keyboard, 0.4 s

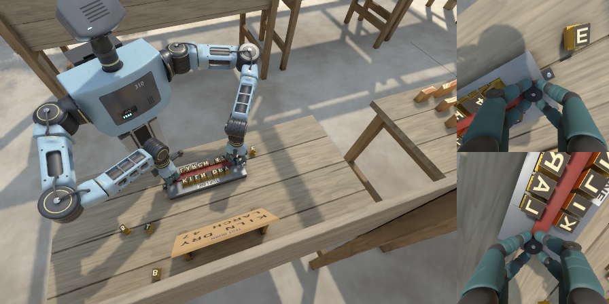R -260 874 438, 0 100 0, 69 0 -72, 3, tips 19 -9 132, 19 10 131, -19 14 132, -19 -11 131. L 24 873 531, 0 100 0, 98 0 -18, 4, tips 19 11 131, 19 -9 132, -19 -10 132, -19 13 132. Base. Camera 1791, -1 84 55, 100 1 0

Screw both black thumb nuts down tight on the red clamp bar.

R> e33 x3 thumb 0 21 -10 index 0 -23 -16 middle 0 -30 -16 ring 0 24 -16 L> d1 e33 l1 x4 thumb -1 -15 -9 index 0 22 -16 middle 0 29 -16 ring 0 -27 -15
